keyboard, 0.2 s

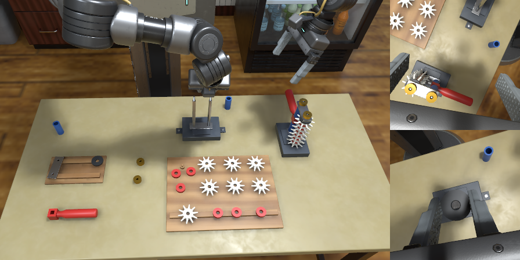R 47 694 683, 0 86 51, 100 0 0, 34. L 260 589 675, -36 93 -9, -24 0 97, 110. Base. Camera 1672, 1 80 60, 100 -2 0

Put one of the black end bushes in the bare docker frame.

R> d11 f12 w3 q1 x10 L> d13 f7 s3 q8 j2
